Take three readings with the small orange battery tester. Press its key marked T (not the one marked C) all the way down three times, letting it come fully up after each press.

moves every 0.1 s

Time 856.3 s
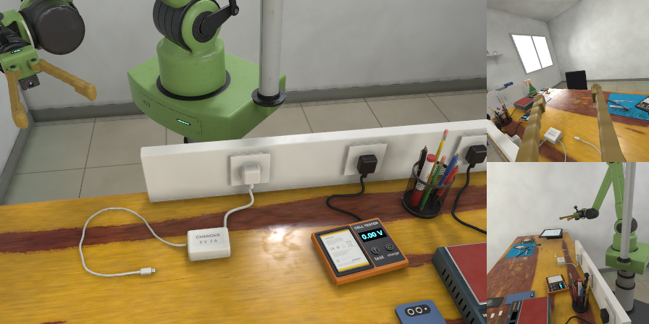C542 R429597389564507423423503436096e450489496

R501499501500500500460
R505501500501499501460
R513504499502498502460
R523507497503497503460
R532511496505496504460
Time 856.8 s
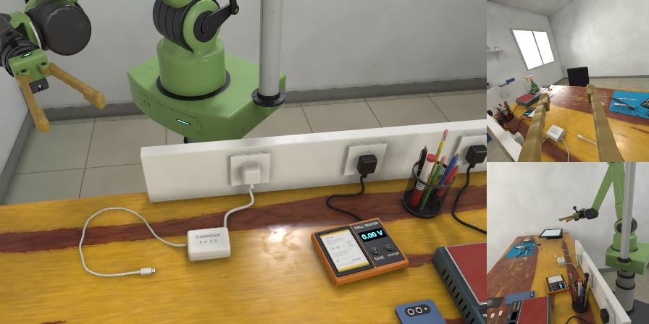C542 R436600388566512426425503433073e452489496

R541515495507495505460
R547517494508494506460
R550518494509493507460
R551519494509493507460
R551519494508493506460
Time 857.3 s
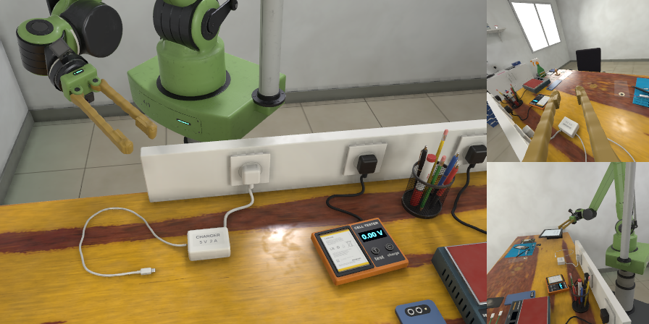C542 R462610384572531438433506426028e460488498

R551519494508492506500
R551519494508492506500
R552519494507492506500
R551519494507493505500
R551519495506493505500
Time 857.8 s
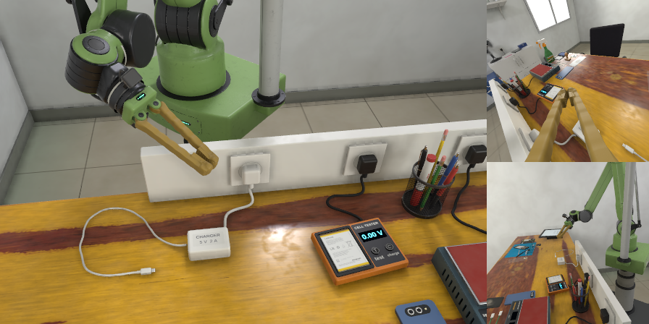C542 R489621380576546453443510418000e463488494

R551519496505494505500
R551520495505494505500
R551520496505495506500
R551521495504496506500
R550523496503497506500
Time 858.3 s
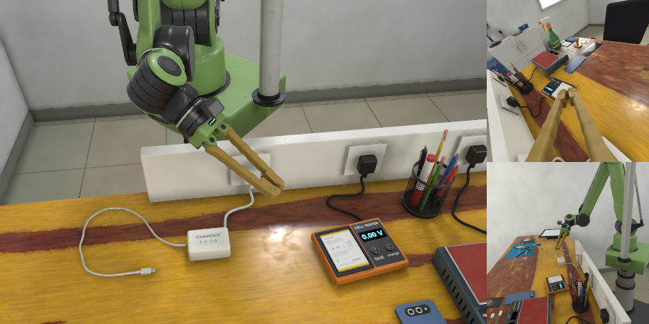C542 R516633377574557464450511414000e469490483

R548525496502497506500
R549525497502498506500
R548526496501499506500
R547528497500500506500
R546529498500501506500
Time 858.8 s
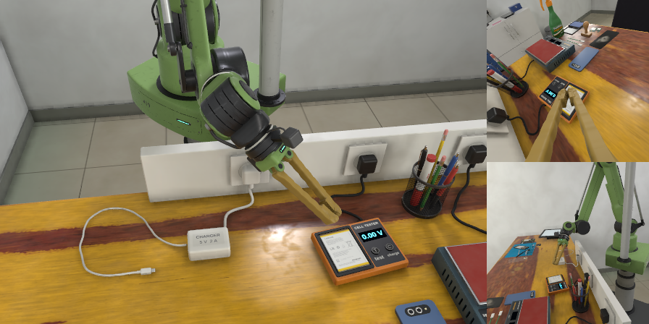C542 R542648375567566466450507414000e480495469

R543528498499501506500
R538526498499501505500
R530521499499501504500
R524517500499501503500
R517512501
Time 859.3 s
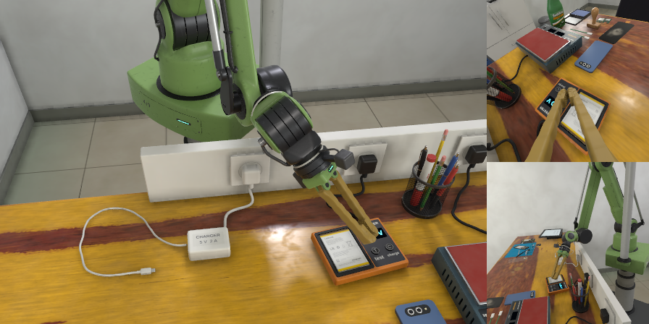C542 R559660374561570463448501415000e495502458

R512509500500500501500
R508505500500500501500
R505502500
R502500501
hold
R501500501
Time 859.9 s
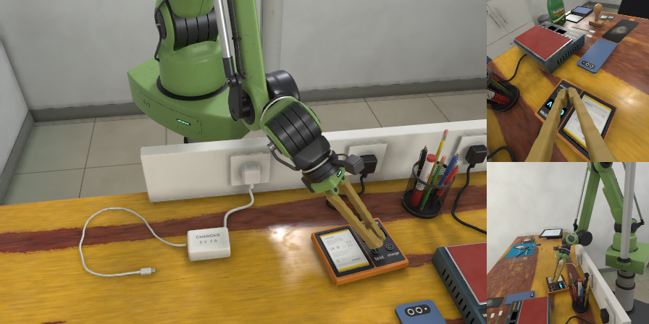C542 R561662374560571463448500415000e498504456

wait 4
R502499502
hold
hold
hold
R501500500
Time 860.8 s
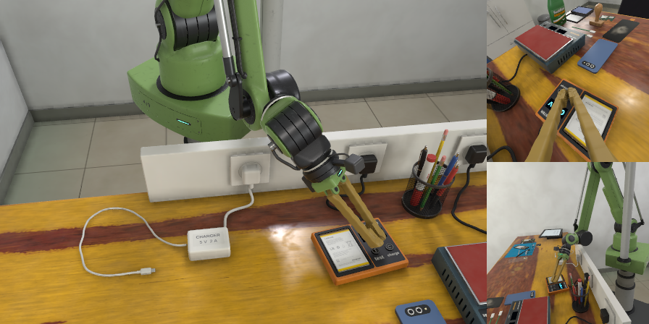C542 R562662374560571463448500415000e498504456

R502501499
R503502499
R503503499
R503503499
R502503500
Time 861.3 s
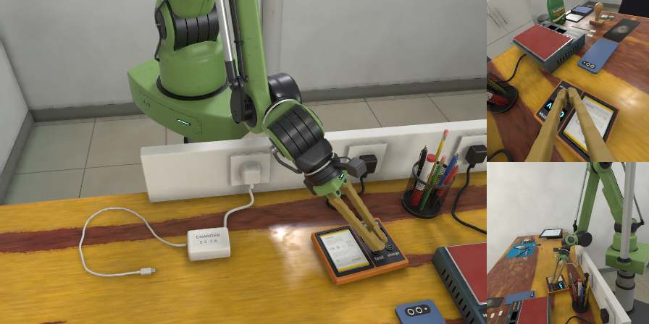C542 R563663373560571463448500415000e499505454

R501503501
R501503500
R501503500
R501502501
R501502501
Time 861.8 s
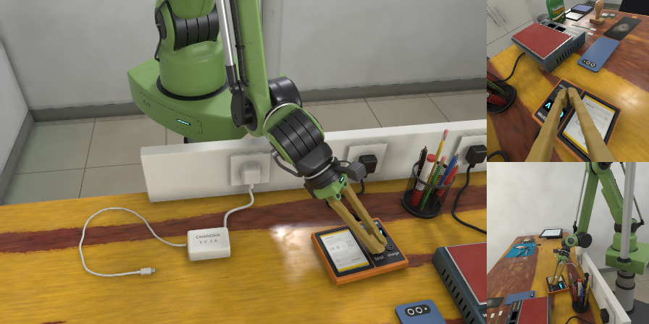C542 R563665373560571463448500415000e500507452

R501502501
R501503501
R501503501
R501499501
hold
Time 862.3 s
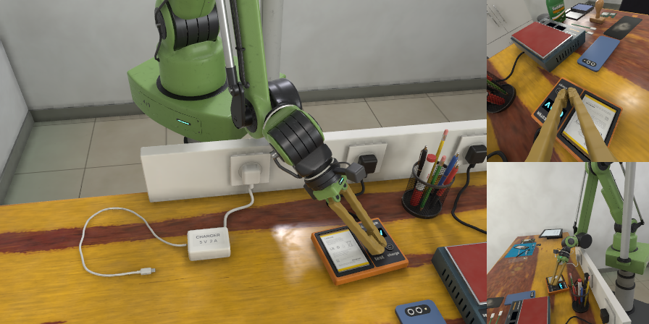C542 R563666373560571463448500415000e500507452

hold
hold
R501500500
hold
hold
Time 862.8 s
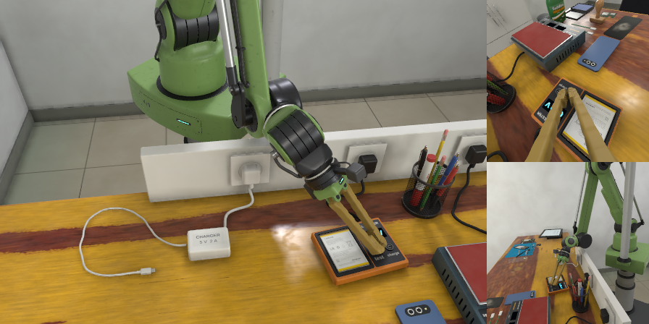C542 R563666373560571463448500415000e500507452

R501498501
R501495501
R501493501
R501493501
R500495501
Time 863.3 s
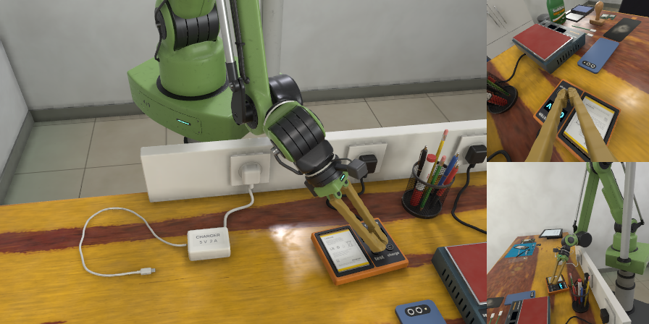C542 R563664373560571464448500415000e499505454

hold
R501500500
hold
hold
R501501501
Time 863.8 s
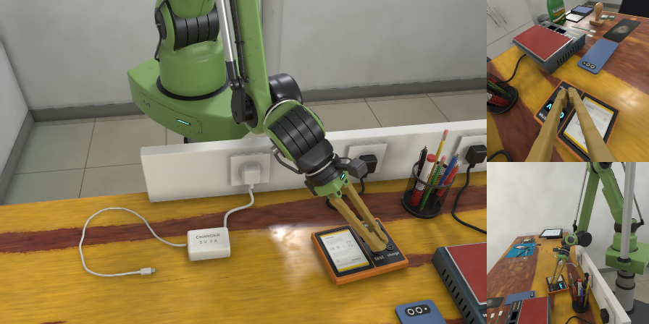C542 R563663373560571463448500415000e499505454

R501504501
R501505501
R500505501
R500505501
R501504500
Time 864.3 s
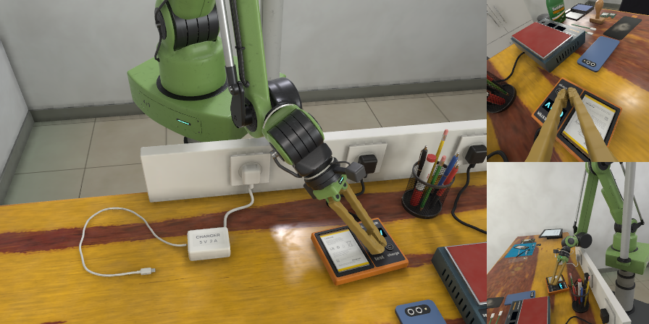C542 R563666373560571463448500415000e500507452

R501502500
hold
R501500500
R501498501
R501496501
R501494501
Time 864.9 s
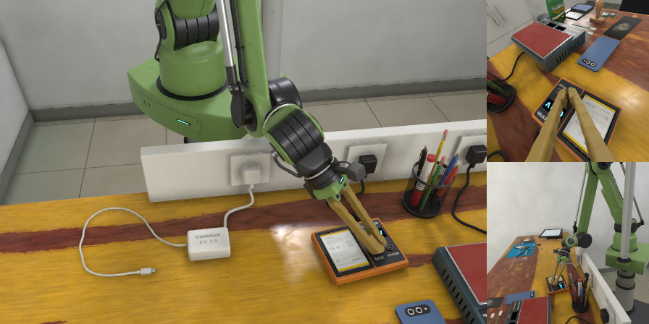C542 R563665373560571463448500415000e500507452

R501493500
R501493501
R501495501
hold
hold
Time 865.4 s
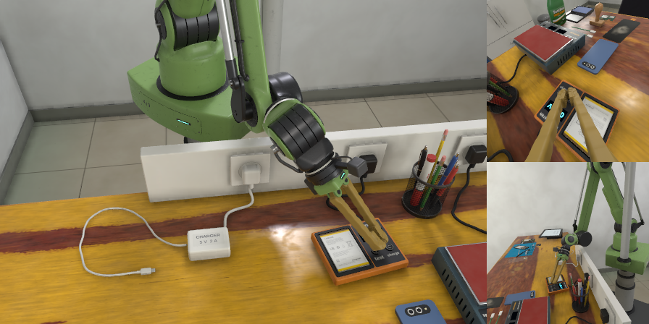C542 R563663373560571464448500415000e499505455

R501502501
R501503501
R501504500
R500505501
R501505501
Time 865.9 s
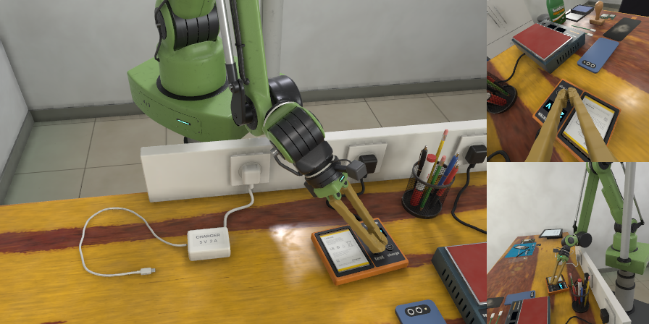C542 R563665373560571463448500415000e500506453

R501504501
R501504501
R500503500
hold
R501500500
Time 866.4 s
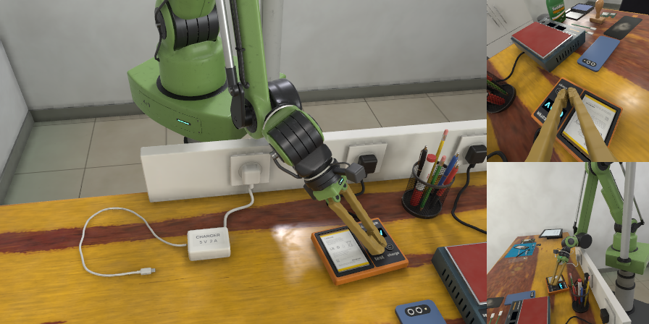C542 R563666373560571463448500415000e500507451

R501497501
R501494501
R501492501
R501493500
hold
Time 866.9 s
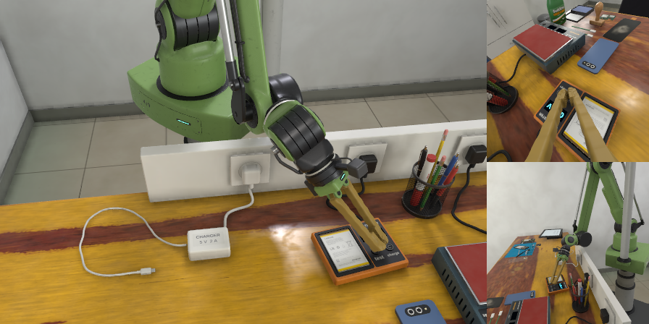C542 R563663373560571464448500415000e499505454

hold
R500498501500500500540
R500490502500500500540
R499481503499500500540
R497472504499500500540
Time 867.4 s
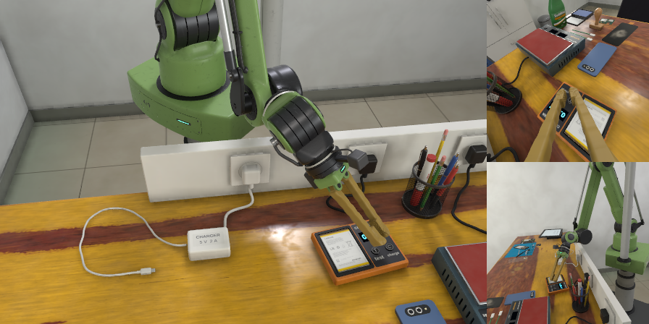C542 R562658373560571463448500415010e497503458

R495467504500500500540
R494468505500500500540
R494471505500500500540
R494476505499501500540
R495481505499501500540
